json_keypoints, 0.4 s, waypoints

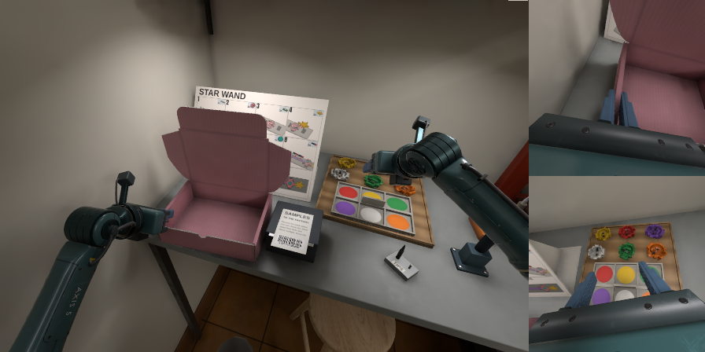R 571 -367 963, 71 -18 -69, -25 -97 0, 75. L 559 196 879, 72 -26 -64, -34 -94 0, 9. Base. Head -6 38. Camera 115 -9 1328, 78 -8 -62, -11 -99 0
{"right": {"points": [486.7, -345.7, 1045.6, 583.0, -320.9, 963.4, 559.6, -413.0, 963.0]}, "left": {"points": [472.4, 227.2, 956.2, 554.1, 182.5, 879.1, 563.9, 209.7, 879.1]}, "base": [0.0, 0.0, 0.000], "head": [-0.106, 0.663]}

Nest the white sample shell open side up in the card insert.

{"right": {"points": [486.4, -345.7, 1045.4, 583.0, -320.9, 963.4, 559.5, -413.0, 962.9]}, "left": {"points": [453.5, 225.5, 956.2, 532.6, 171.2, 879.1, 549.5, 223.4, 879.2]}, "base": [-0.5, -0.3, 0.000], "head": [-0.103, 0.662]}
